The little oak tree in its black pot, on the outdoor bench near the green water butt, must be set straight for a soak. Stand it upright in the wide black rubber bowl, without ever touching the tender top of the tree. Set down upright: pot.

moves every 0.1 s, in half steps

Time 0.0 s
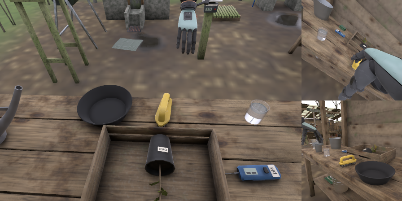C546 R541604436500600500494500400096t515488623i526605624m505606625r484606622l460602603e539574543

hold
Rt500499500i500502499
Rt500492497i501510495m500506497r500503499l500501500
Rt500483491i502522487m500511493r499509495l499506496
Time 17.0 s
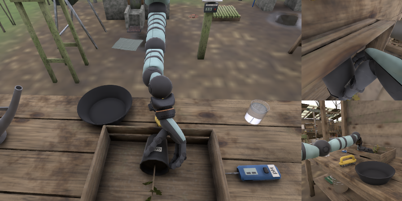C546 R507640317457548424585550483078t514487623i524582626m505578625r487575622l466576609e502609439

R498500496499512490500t501513504
R500500496497518486500t501515504
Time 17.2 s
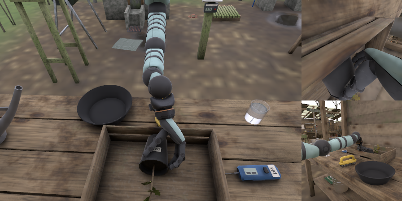C546 R506640317455549425586546479078t514487623i524582625m505578625r487573622l466573609e503609439

R502500496497522484500t502516504
R502502496497524484500t504513504
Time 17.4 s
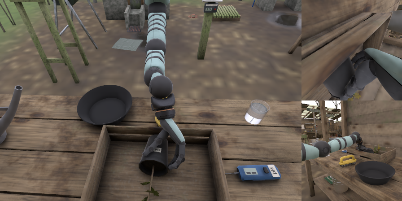C546 R506639316452551429587541472077t511489623i524581625m505579626r487573622l466573609e504611439

R502502496497526482500t507510503
R502504498495526482500t508509503i499495500
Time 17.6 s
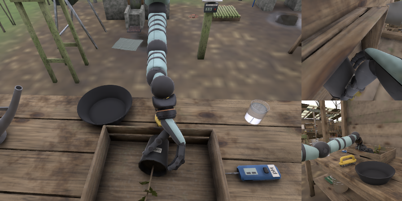C546 R506638316449553432586535463075t511489623i523580625m505578625r487573622l466573609e505612439

R502506500493526482500
R502508502493526482500t509511504
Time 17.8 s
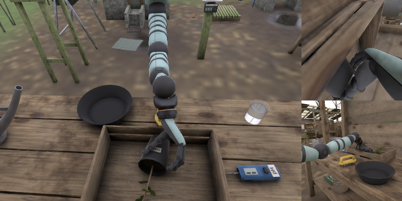C546 R506638316447555436584529454075t511488623i523579625m505577625r487573622l466573609e506615439

R502508500493528484500t510513504i499496500
R502508500493528484500
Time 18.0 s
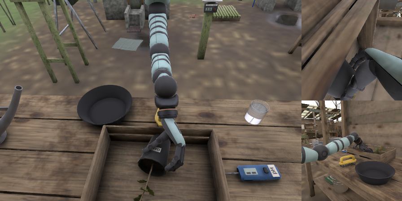C546 R505638315444557440581522446076t511487622i523579625m505577625r487573622l466573609e509617440

R504510504491526483500t509511504i499497500
R506512504489526483500t508509503
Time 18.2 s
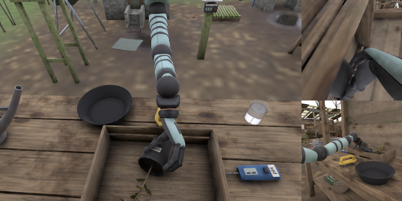C546 R505637316442558444576516438076t511488623i523579626m505577626r487573622l466573609e511619440

R508514504489526483500i499498500
R508514506489526485500t508509503
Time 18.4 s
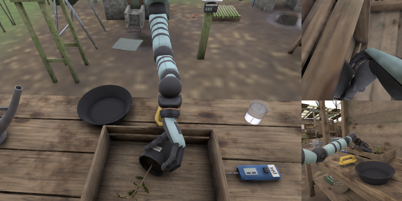C546 R505637316440559447571509430076t511487622i523579626m505577626r487573622l466573609e513621440

R507514508487528485500t509511504i499497500
R507514508487526485500t510514504i499496499m499498499
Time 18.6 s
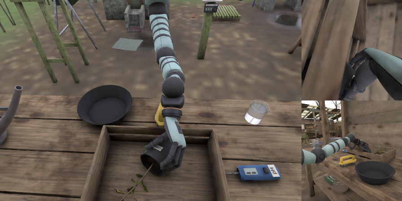C546 R505637316438560450564502423077t511487622i523579626m505578626r487573622l466573609e516623441

R507514508487526487500t511515504m499497499
R505514508485526489500m499497499
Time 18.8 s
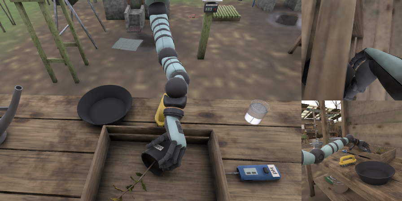C546 R505637317436560453556495418077t510487622i523579625m505578626r487573622l466573609e519623442

R509516509485526489500i499495500m499496499
R509518509485526489500i499495500m499496499
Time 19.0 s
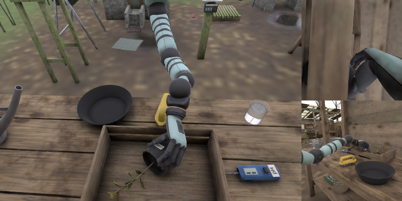C546 R505637317434560455548489413077t510488622i523580625m505579626r487573622l466573609e521624442

R511520509485526489500t512514504m499496499
R511520511485526489500
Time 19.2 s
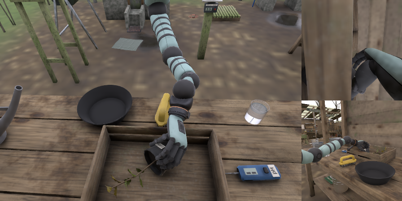C546 R505636318432560458539482410077t510488622i523580625m505579626r487573622l466573609e524622442

R511522511487524489500t505515504i499492499
R509522509489520491500
